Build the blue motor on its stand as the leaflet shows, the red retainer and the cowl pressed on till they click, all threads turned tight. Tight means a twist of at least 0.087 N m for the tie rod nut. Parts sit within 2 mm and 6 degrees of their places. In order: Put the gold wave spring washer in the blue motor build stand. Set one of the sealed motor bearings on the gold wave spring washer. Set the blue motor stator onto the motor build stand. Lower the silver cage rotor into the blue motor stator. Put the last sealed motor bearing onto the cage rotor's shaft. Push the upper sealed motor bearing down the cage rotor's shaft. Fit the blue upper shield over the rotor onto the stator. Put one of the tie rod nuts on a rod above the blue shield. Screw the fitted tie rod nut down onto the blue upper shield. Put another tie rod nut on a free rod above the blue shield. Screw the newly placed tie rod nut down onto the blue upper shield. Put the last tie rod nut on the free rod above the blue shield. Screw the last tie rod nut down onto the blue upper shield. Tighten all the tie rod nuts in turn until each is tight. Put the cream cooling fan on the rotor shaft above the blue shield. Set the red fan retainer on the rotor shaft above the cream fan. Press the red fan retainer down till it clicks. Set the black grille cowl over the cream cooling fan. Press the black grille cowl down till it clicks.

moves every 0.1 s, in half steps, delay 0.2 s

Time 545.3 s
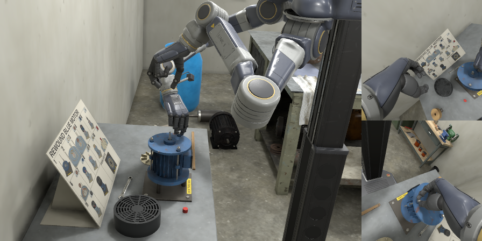C525 R509673593500600500549500413000t507542625i522555625m507544571r490540563l478540556e538601672 L497607537498600499598502481026t515473624i524433625m507433625r490460566l479461559e548588464

Rt508507497i497493497
Rt508508497i498492497
Ri498492497
hold
Rt503499500i498501500
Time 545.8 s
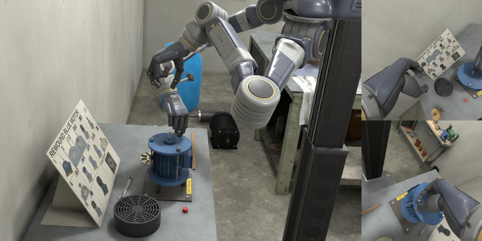C525 R509673593500600500549500413000t512539625i518558625m507544571r490540563l478540556e538601672 L496607537498600499598502481026t515473624i524433625m507433625r490460566l479461559e548588464

Rt502496500i499504500
Rt502495500i499505500
Rt499497500i502504500
Rt494499500i506501500
Rt489503500i509497500
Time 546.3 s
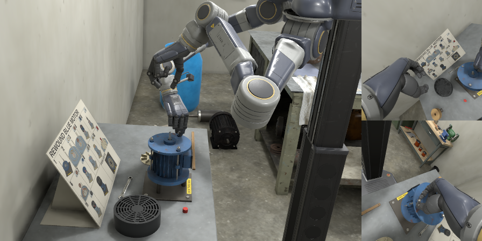C525 R509673593500600500549500413002t516535625i516561625m507544571r490540563l478540556e538601672 L496607537498600499598502481026t515473624i524433625m507433625r490460566l479461559e548588464

Rt489505500i509495500
Rt495507499i505494499
Rt502509499i499493499
Rt508510498i496491497
Rt508509498i495491497
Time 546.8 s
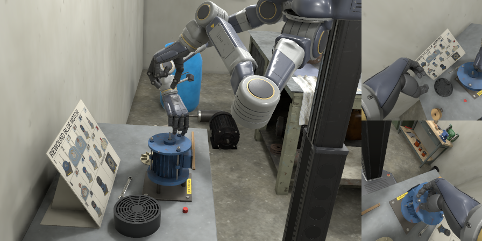C525 R509673593500600500549500413000t504536625i525559625m507544571r490540563l478540556e538601672 L496607537498600499598502481026t515473624i524433625m507433625r490460566l479461559e548588464

Rt508504499i497494498
Ri498495499
Ri498495498
Rt508506499
Rt507506498
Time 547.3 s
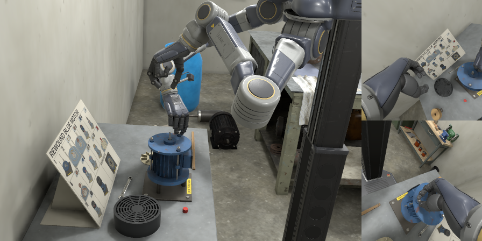C525 R509673593500600500549500413000t508542624i522555625m507544571r490540563l478540556e538601672 L497607537498600499598502481026t515473624i524433625m507433625r490460566l479461559e548588464

Rt507507498i498494498
hold
Rt507507498
Ri499493497
Rt501497500i500502500
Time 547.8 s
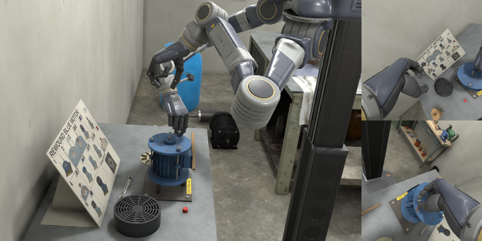C525 R509673593500600500549500413000t510540624i520557625m507544571r490540563l478540556e538600672 L496607537498600499598502481026t515473624i524433625m507433625r490460566l479461559e548588464

Rt499494500i501505500
Rt498495500
Rt496498500i503502500
Rt494502500i505498500
Rt494504500i506496500
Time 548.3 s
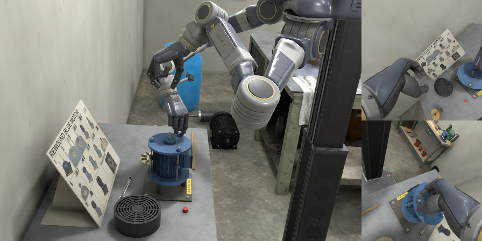C525 R509673593500600500549500413002t510535625i520561625m507544571r490540563l478540556e538601672 L496607537498600499598502481026t515473624i524433625m507433625r490460566l479461559e548588464

Rt497505500i504495500
Rt502506500i500494499
Rt506509499i496492498
Rt509510498i495491497
Rt508505499i496494498
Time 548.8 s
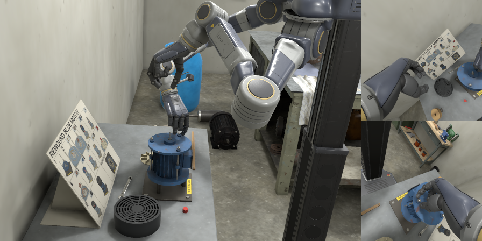C525 R509673593500600500549500413000t504540625i526557625m507544571r490540563l478540556e538601672 L496607537498600499598502481026t515473624i524433625m507433625r490460566l479461559e548588464

hold
Ri498495498
Rt507505499
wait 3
Rt507505499
hold
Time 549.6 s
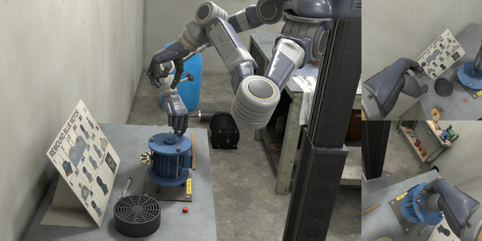C525 R509673593500600500549500413000t509541624i522556625m507544571r490540563l478540556e538601672 L496607537498600499598502481026t515473624i524433625m507433625r490460566l479461559e548588464

Rt504506498i499493497
Rt501501500i501498499
Rt497497500i503503500
Rt497495500i503504500
Rt500495500i500505500
Rt505494500i496505500
Rt508495500i492504500
Rt501500500i499500500
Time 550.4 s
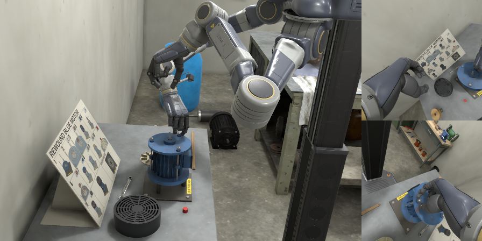C525 R509673593500600500549500413000t506538624i525560625m507544571r490540563l478540556e538601672 L496607537498600499598502481026t515473624i524433625m507433625r490460566l479461559e548588464

Rt499500500i500499500m500500501
Rt503498500i497499500m499500503r500500502l500500502
hold
hold
R502492501r500501502l501500501
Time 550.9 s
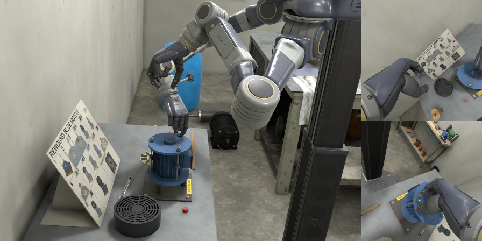C525 R509673593500600500549500413003t510534624i520562625m507544572r490540563l478540556e538601672 L496607537498600499598502481026t515473624i524433625m507433625r490460566l479461559e548588464

R502486501l501500501
R503486499
R503486499l500499501
R502484501
R502486501
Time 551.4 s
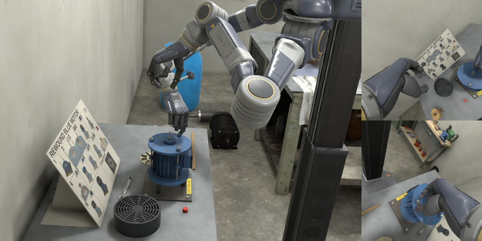C525 R509671593500600500549500413006t515532624i516562625m506544574r490541566l479540559e538600673 L496607537498600499598502481026t515473624i524433625m507433625r490460566l479461559e548588464

hold
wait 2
Rt500498500i499503501
Rt500488502i498514503
Rt500475503i499522503
Rt501462500i499534499
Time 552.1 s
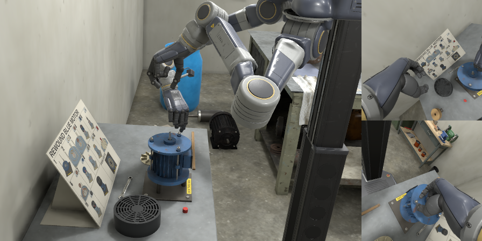C525 R509669593500600500549500413008t514531624i516564626m506544574r490541566l479539560e538599673 L496607537498600499598502481026t515473624i524433625m507433625r490460566l479461559e548588464

Rt501469498i500528497
Rt501479496i501519496
Ri501509497
hold
hold
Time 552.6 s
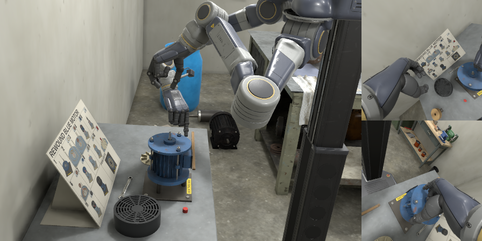C525 R509669593500600500549500413065t515492624i515600625m506544574r490541566l479539560e538599673 L496607537498600499598502481026t515473624i524433625m507433625r490460566l479461559e548588464

R500494500500502500500i499500500
R487480495500510500500t500508501i500492500
R469468489500520500500t500511501i500489500e487482499
R450466479500536500500t499514501i500490498e481480493
R433472472500550500500t500511497i500490489e481484489
R434494465500556500500t500511490i501488482
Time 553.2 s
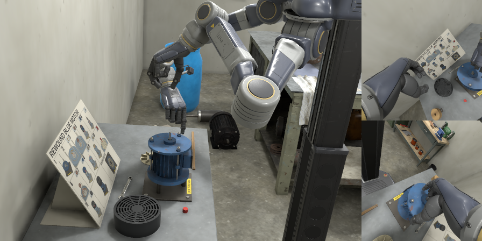C525 R505665592500600500542500409059t516495624i515593626m506544574r490541566l479539560e537597673 L497607537498600499598502481026t515473624i524433625m507433625r490460566l479461559e548588464

R441518462500556500500t501513483i501489485
R452536464499554502500i501490492
R462544470499550502500t500511490i501490498
R477540479499538502500t501511496i502489499e492510481
R490530489499524502500t501510499i501495500
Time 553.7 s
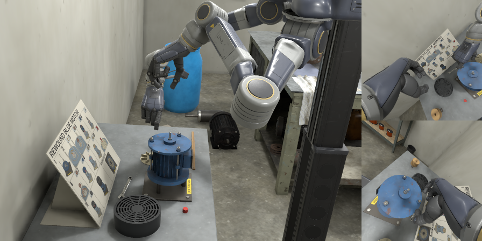C525 R489665583501600500498500400032t516513613i516577608m506544574r490541566l479539560e533597668 L496607537498600499598502481026t515473624i524433625m507433625r490460566l479461559e548588464

R497520498t501508500i500498500
R502512501502504501500t500498499i500499499m500500499r500500499
R503506502t500496500i500497500m500500501
Rt500501500
Rt500503501m500500501
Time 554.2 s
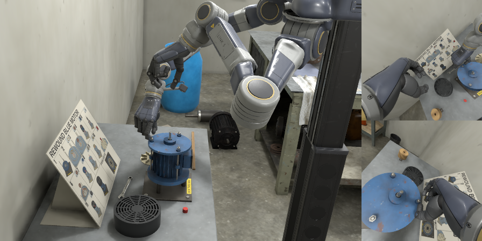C525 R484674580500600500472500404014t517526606i517567608m506544574r490541566l479539560e532599665 L496607537498600499598502481026t515473624i524433625m507433625r490460566l479461559e548588464

Rt500504500
Rt500505500i500499500
R503504499t500502499i500497499m500500499
R503510499498502499500t500502500i500499500m500500499
R500514500t500500499i500498499
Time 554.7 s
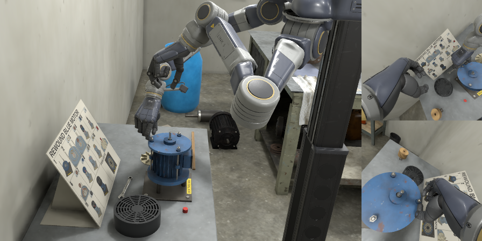C525 R484674580500600500472500404012t517527607i518565608m506543575r490541566l479539559e532599665 L496607537498600499598502481026t515473624i524433625m507433625r490460566l479461559e548588464

R500512500499502502500t501503499i501496499m500500498r500500498l500501498
R503506499t501500500i500499500m500500501r499500500l501500500
Rt500501501i500501501r500500501l500500501
hold
hold
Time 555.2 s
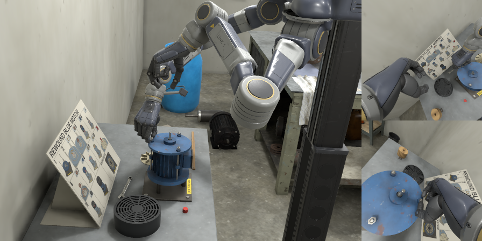C525 R484677579500600499471499404007t518530606i518561607m506543573r490541565l478539558e533601664 L496607537498600499598502481026t515473624i524433625m507433625r490460566l479461559e548588464

Rt500505500i500495500
hold
Ri500494500
Rt500501500i501494500
Rt500497500i501494500
Rt500497499i501494499
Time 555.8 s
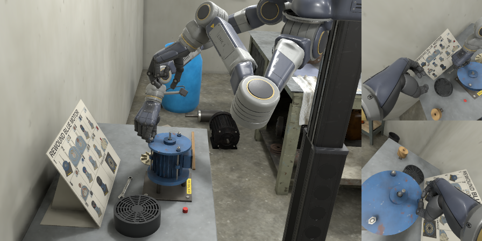C525 R484677579500600500471500404002t518534607i518559608m506543574r490541566l478539560e533601665 L496607537498600499598502481026t515473624i524433625m507433625r490460566l479461559e548588464

R502500501t501504497i501495496m500500499r500500499l501500499
Rt502515492i503487490m500500497r500500497l501500497
Rt503524486i505480483
Rt503525484i505478481m500500497r500500497l501500497
Rt503526483i506476480m500500497r500500497l501500497
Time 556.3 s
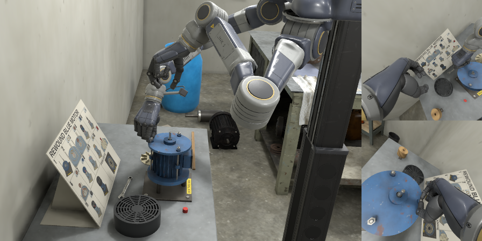C525 R484677579500600500471500404000t518534606i519555608m506543573r490541565l479539559e532601664 L496607537498600499598502481026t515473624i524433625m507433625r490460566l479461559e548588464

Ri506475479m500500497
Rm500500497r500500497l500500498
Rt503525482m500500497r499500497l500500498
hold
Ri506475478m500500497r500501497l500501498
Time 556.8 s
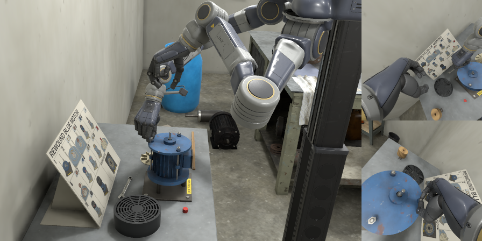C525 R484677579500600499471499404000t518535606i519555609m506543569r491540561l480539555e533601665 L497607537498600499598502481026t515473624i524433625m507433625r490460566l479461559e548588464

hold
hold
Rm500501498r499501499l500501499
hold
hold
Rm500501499r500501499l500501499
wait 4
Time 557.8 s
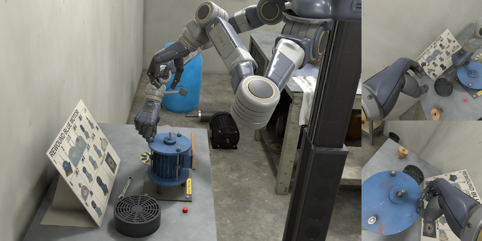C525 R484677579500600499471499404000t518535606i519555609m506545563r490542556l478542551e533601665 L496607537498600499598502481026t515473624i524433625m507433625r490460566l479461559e548588464

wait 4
R502502501500514500500
R502502501500530500500
R503502502500536500500e494482506
R503502502500536500500
R503502502501536498500
R504502500500536500500
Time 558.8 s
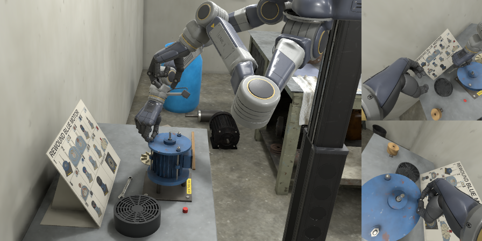C525 R484677580500600499452499412000t518535606i519555609m506545563r490542556l478542551e532599666 L497607537498600499598502481026t515473624i524433625m507433625r490460566l479461559e548588464

R504502500500536500500
R504502500500536500500
R504502500500536500500e521538489
R503502499500536500500
R503502499500534500500
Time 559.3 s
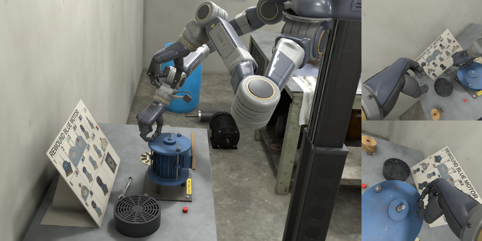C525 R484677580500600500425500433000t518536606i519555609m506545563r490542556l478542551e537605666 L496607537498600499598502481026t515473624i524433625m507433625r490460566l479461559e548588464

R503500499500534500500
R503500499500536500500
R503500499500536500500
R503500499500536500500
R503500499500536500500e505520473
